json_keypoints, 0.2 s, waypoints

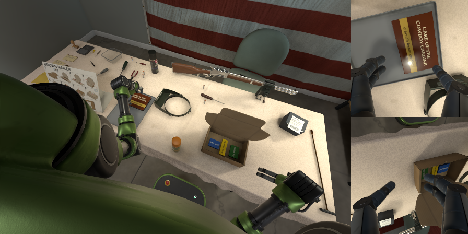R 346 -342 914, 29 25 -92, 0 96 27, 60, tips 0 -39 145, 12 38 147, -12 38 146. L 530 536 856, 6 18 -98, 96 -30 0, 99, tips 0 59 146, 12 -57 147, -12 -58 146. Base. Head 24 60. Camera 93 28 1627, 45 20 -87, 41 -91 0
{"right": {"points": [310.8, -372.5, 1024.7, 346.1, -380.5, 903.6, 345.9, -303.6, 924.7], "thumb": [0.0, -38.7, 145.3], "index": [11.5, 38.2, 146.6], "middle": [-11.5, 38.1, 146.4]}, "left": {"points": [522.8, 513.7, 973.8, 587.0, 518.0, 856.3, 473.0, 553.2, 855.8], "thumb": [0.0, 58.7, 145.7], "index": [11.5, -57.5, 146.8], "middle": [-11.5, -57.9, 146.5]}, "base": [0.0, 0.0, 0.000], "head": [0.420, 1.048]}

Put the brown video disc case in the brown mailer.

{"right": {"points": [310.8, -372.4, 1024.8, 346.1, -380.4, 903.6, 345.8, -303.4, 924.7], "thumb": [0.0, -39.0, 145.1], "index": [11.5, 38.5, 146.5], "middle": [-11.5, 37.7, 146.4]}, "left": {"points": [533.5, 560.0, 961.7, 595.4, 561.5, 842.9, 476.4, 568.0, 840.7], "thumb": [0.0, 58.6, 145.6], "index": [11.5, -58.2, 146.6], "middle": [-11.5, -58.3, 146.4]}, "base": [0.0, 0.1, 0.000], "head": [0.417, 1.048]}
